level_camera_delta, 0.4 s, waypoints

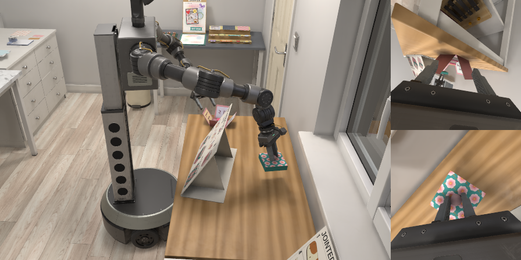R 348 968 1334, 28 94 -19, -59 1 -81, 26. L 76 1062 1980, 41 50 -76, 88 0 48, 80. Camera 1855, 0 53 85, 100 0 0

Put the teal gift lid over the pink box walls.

R516464654506508506491 L500501500
